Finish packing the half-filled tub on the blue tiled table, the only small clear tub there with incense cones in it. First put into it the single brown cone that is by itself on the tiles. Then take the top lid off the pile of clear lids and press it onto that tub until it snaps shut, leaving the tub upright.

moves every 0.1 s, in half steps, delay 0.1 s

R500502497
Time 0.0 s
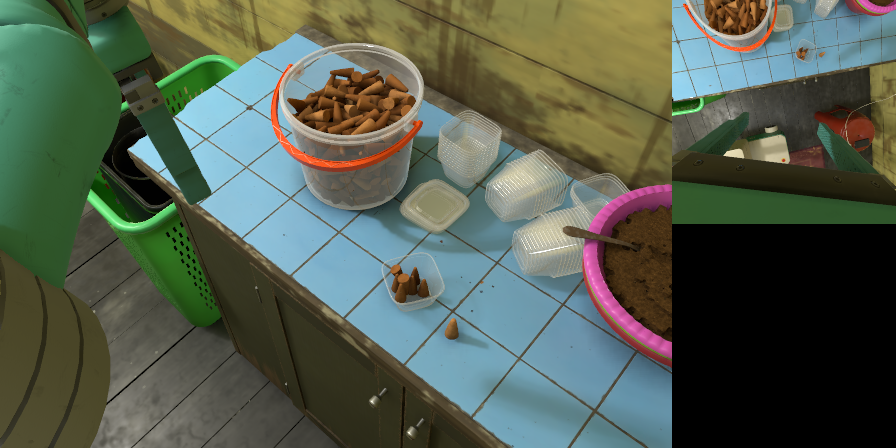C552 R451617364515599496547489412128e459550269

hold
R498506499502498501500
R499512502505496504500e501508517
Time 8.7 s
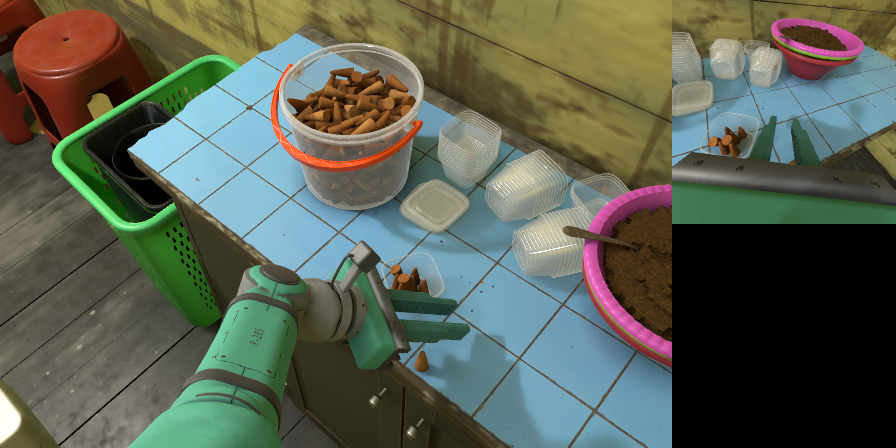C552 R527688353578558524530499404028e462587257

R449480449500514500500e499488492
R456492453500514500500e500498497
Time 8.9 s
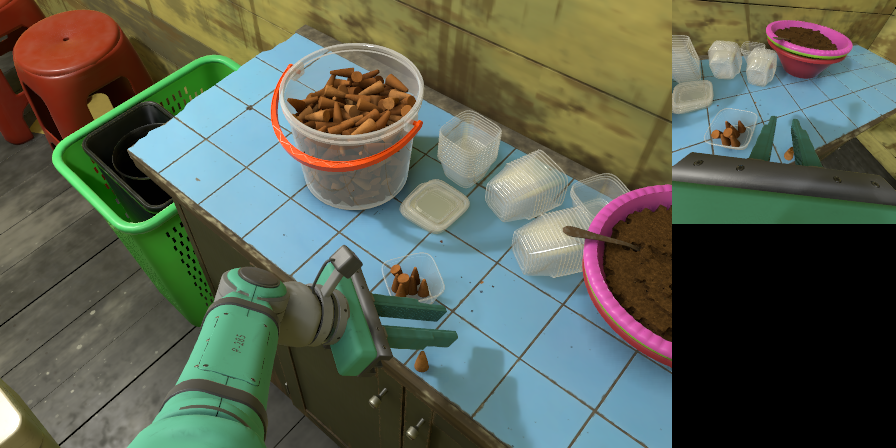C552 R522685349579557521526500403028e461585254

R478510470
R499524489500504500494
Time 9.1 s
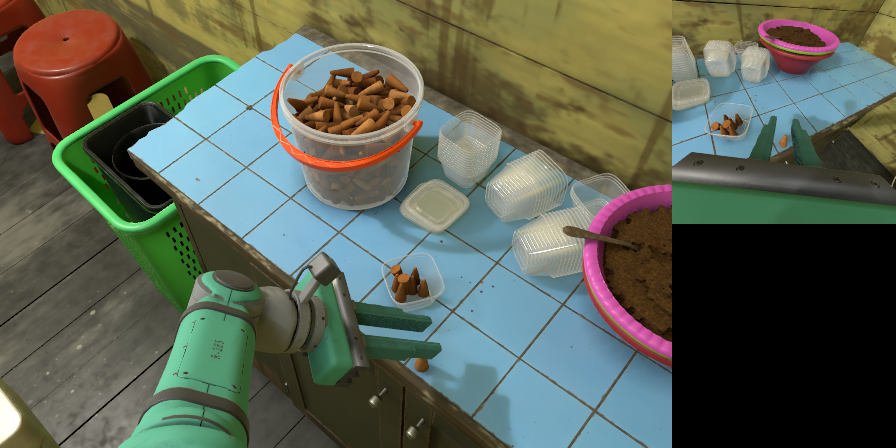C552 R517684344580557517521500402028e461585252

R508528499
R507524501
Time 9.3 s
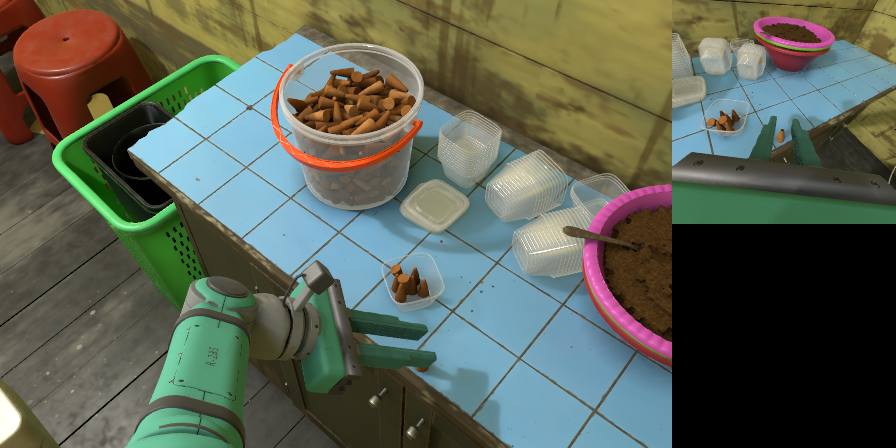C552 R517686343581557516519500402022e461586252

R504516498
hold
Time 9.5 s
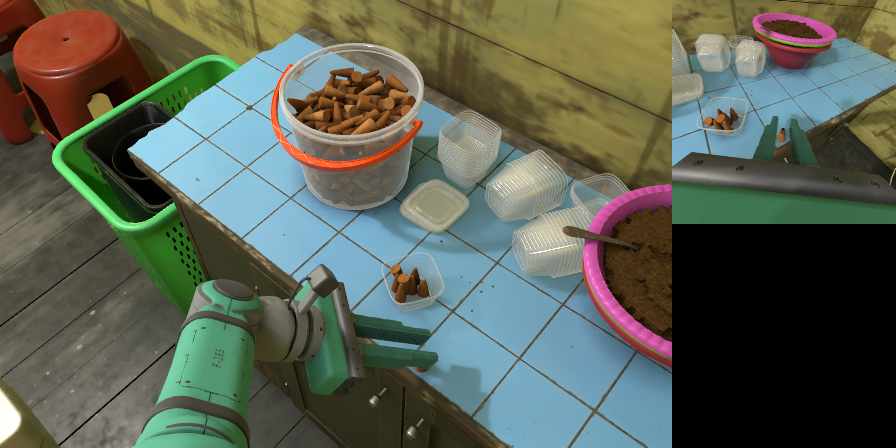C552 R517688343580557515519500402022e461589253

hold
hold
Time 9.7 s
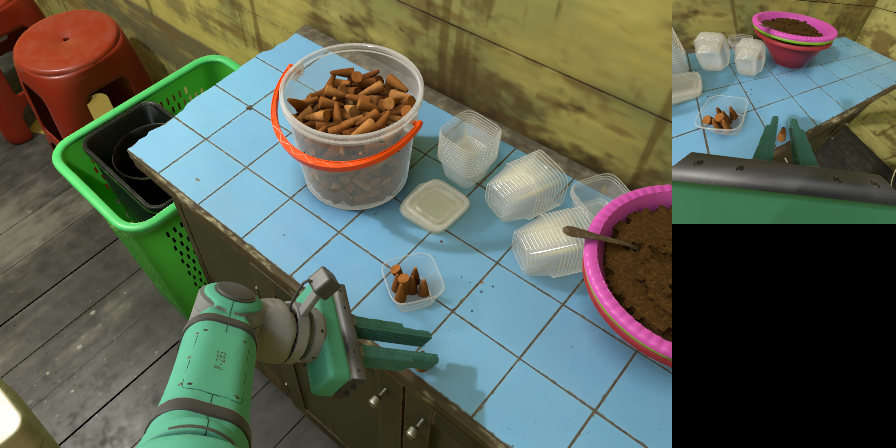C552 R517689343580557516519500402022e461589253

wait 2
R500500497500500500497
R500502497500500500496
hold
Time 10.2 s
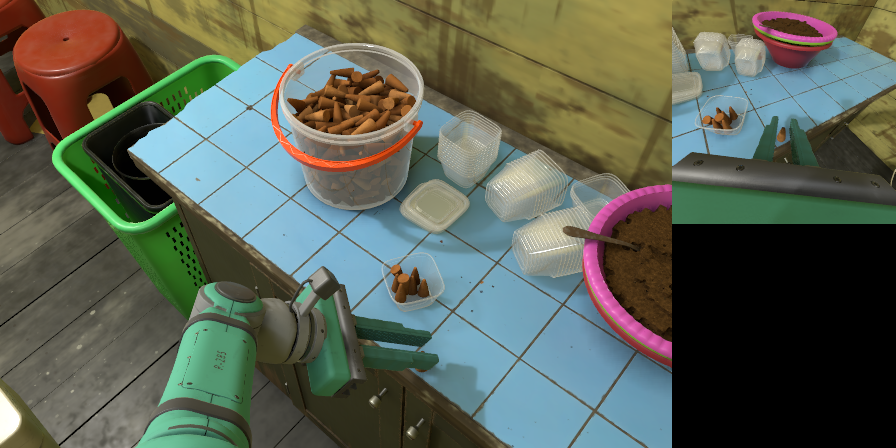C552 R517689343580557515519500402018e461589253

R500502497500500500497
hold
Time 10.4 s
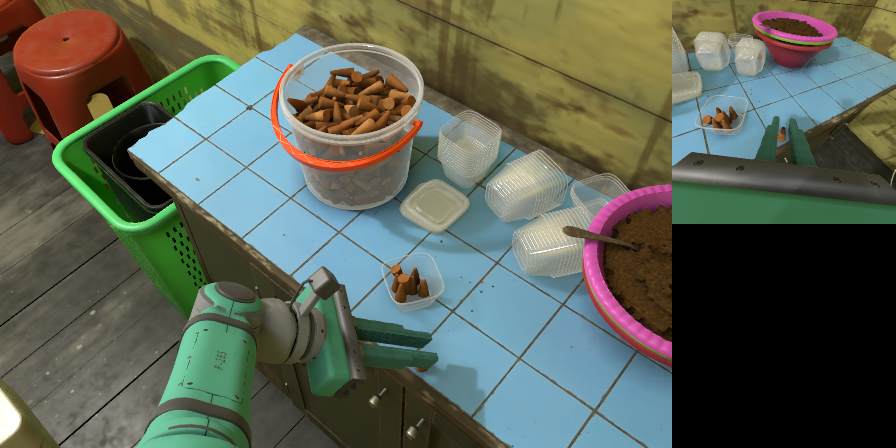C552 R517689343580557515519500402015e461589253

R500500497500500500497
hold
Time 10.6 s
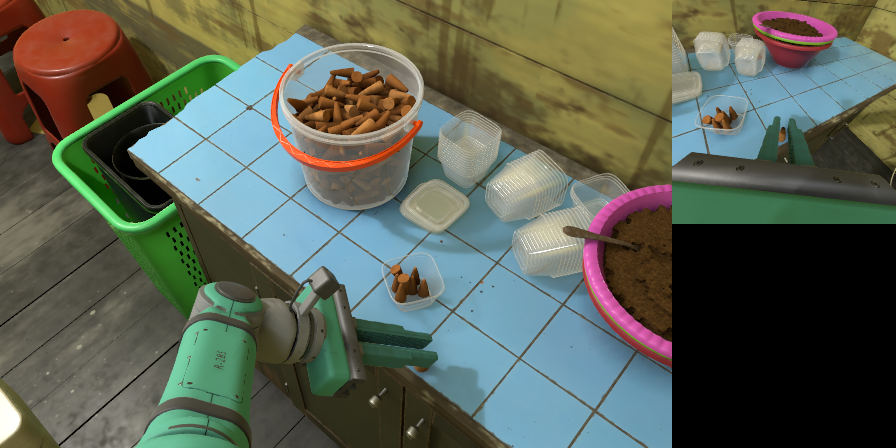C552 R517689343580557515519499402012e461589253

R500502497502500501497
hold
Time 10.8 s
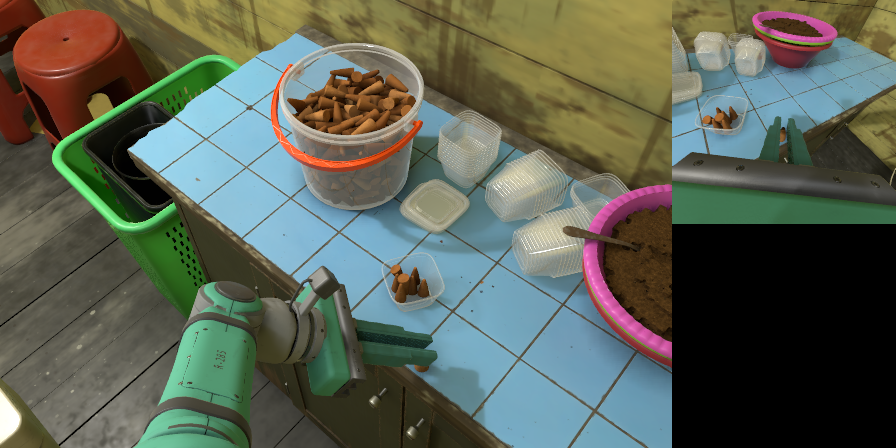C552 R517689343580557515519499402008e461589253

R501502496500500500497
hold
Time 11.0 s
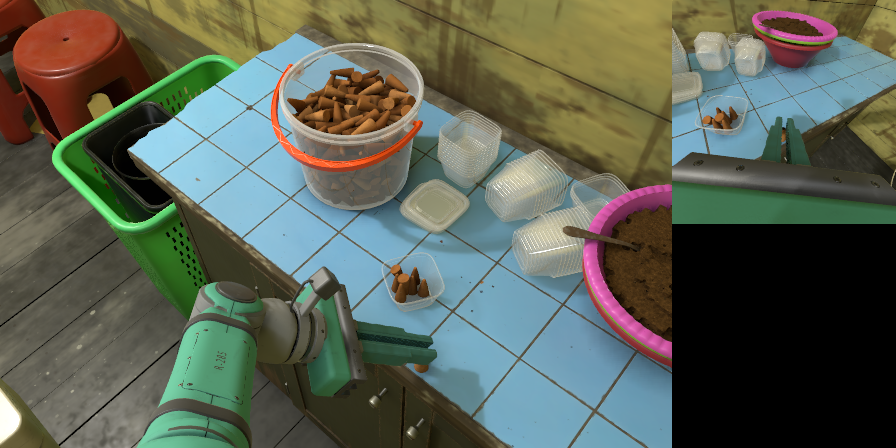C552 R517689343580558516519500402007e461589253

hold
R500496497
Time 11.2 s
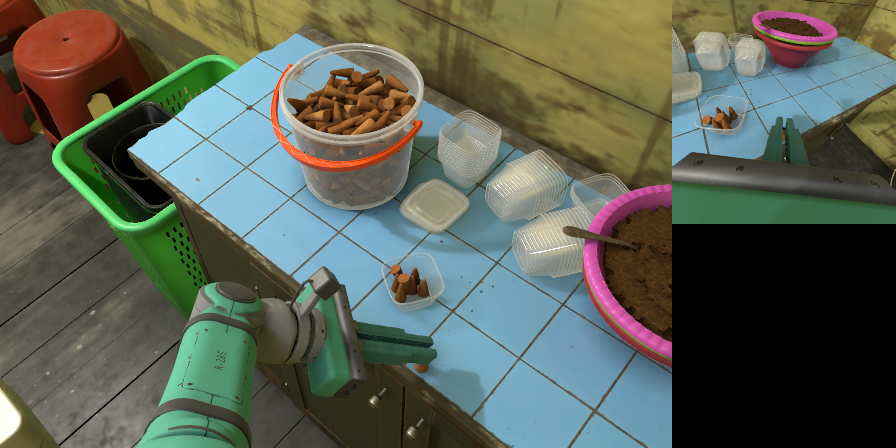C552 R517689343580558516519500402006e461589253

R500486497
R501468498
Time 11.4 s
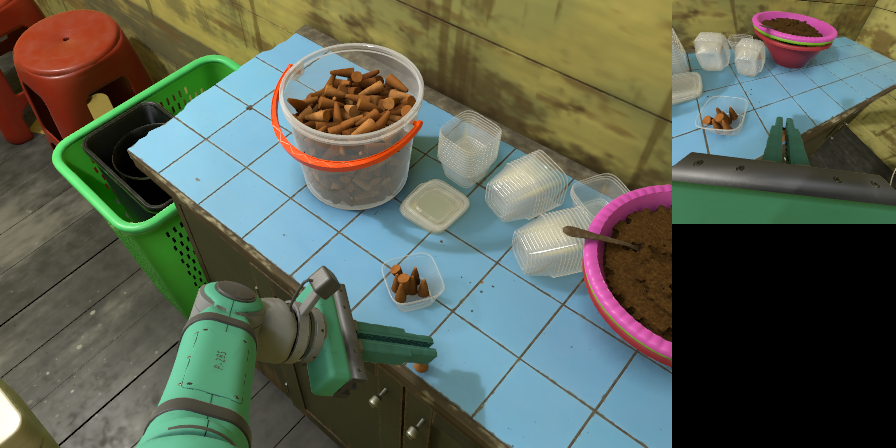C552 R517688343580558515519500402006e461589253

R500448500
R498442514500502500500e506462527
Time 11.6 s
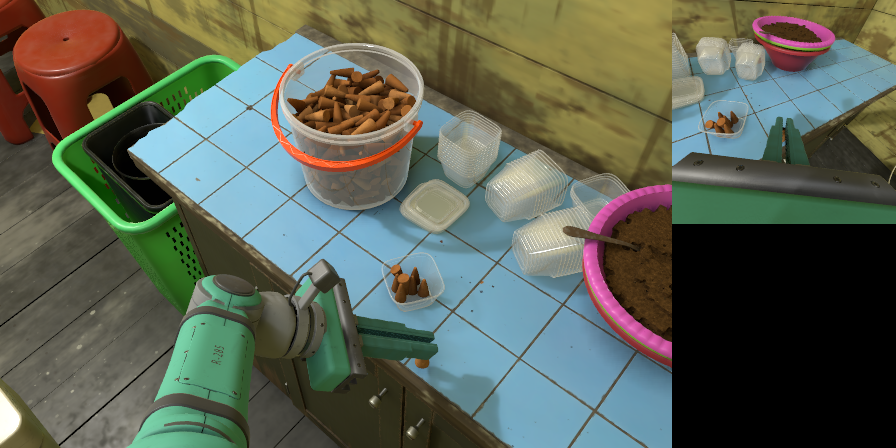C552 R518684343580558515519500402006e461586252

R499450534500508500500e506474556
R499470555500516500500e506498588
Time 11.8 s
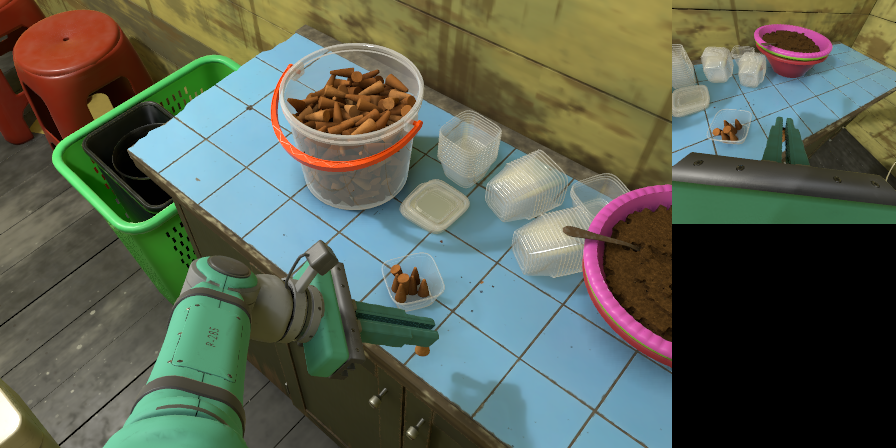C552 R517678346580558515518500402006e461582252

R498488565500522500500e503520609
R497500570500522500500e498532618
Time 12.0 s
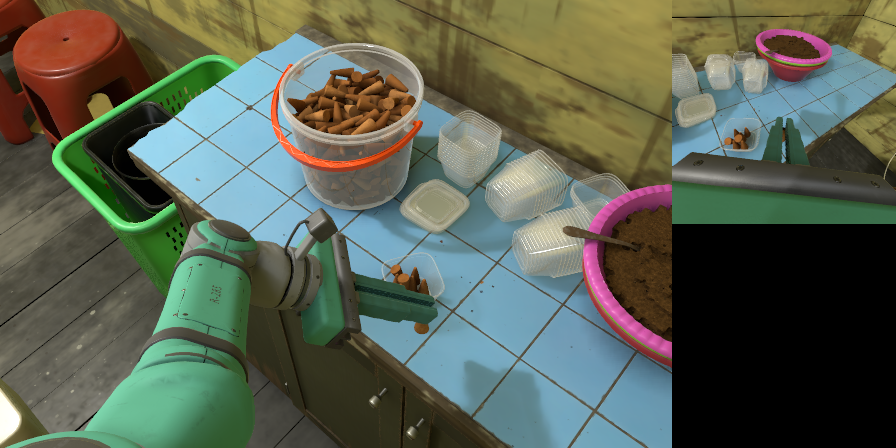C552 R518675352581558509512500401006e462581259

R497504564500520500500e492536612
R496506553500518500500e488532596
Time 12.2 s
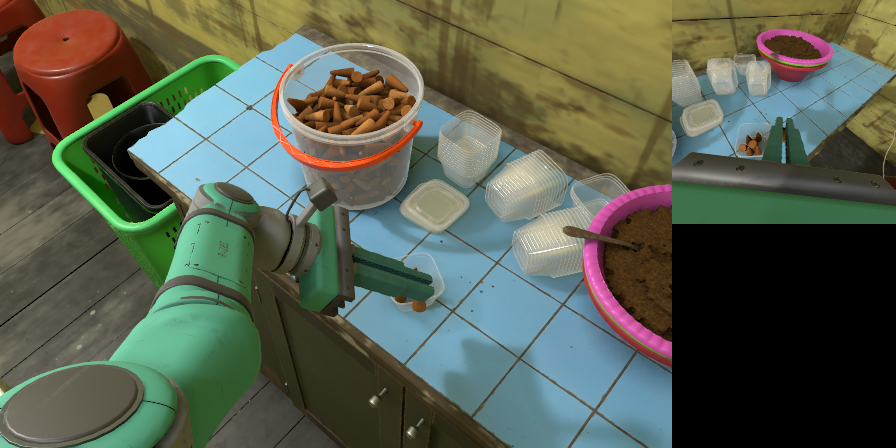C552 R517675360582558503503500400006e462583270

R497504537501512498500e488524574
R498502520501506498500
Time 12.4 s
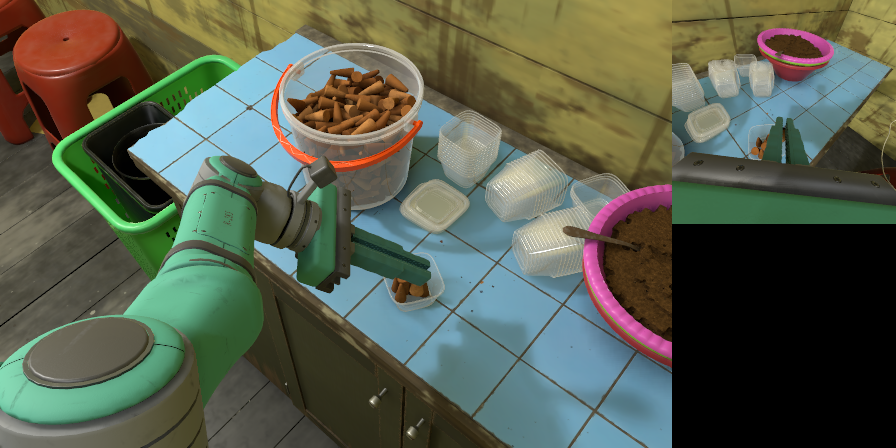C552 R517676365581558497497499400006e461586278

R500502506
hold
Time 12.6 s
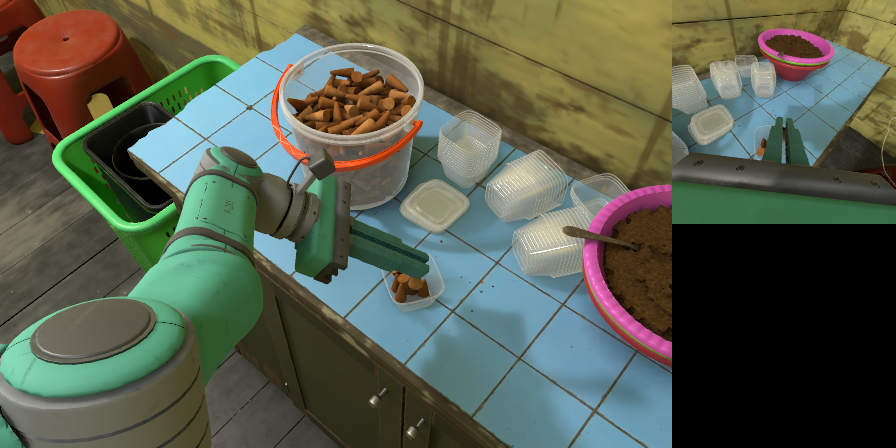C552 R517676367582558496496500400006e461587282

hold
hold
R500510497
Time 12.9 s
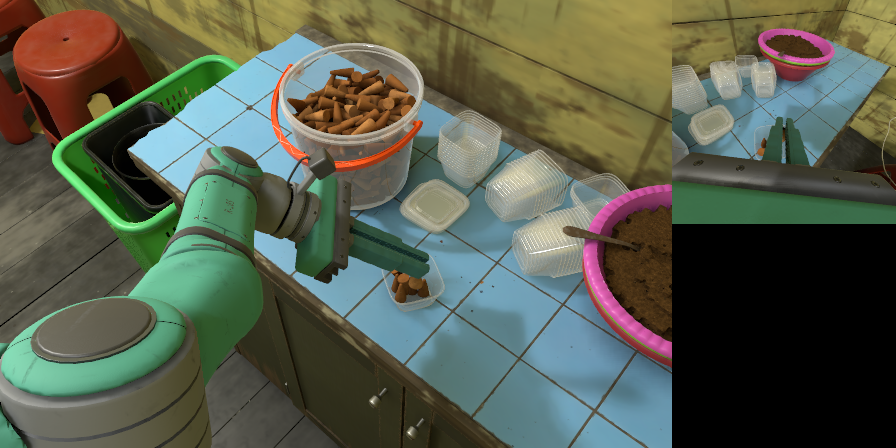C552 R517676367582558496496500400006e461587282

R498520499
R498534499
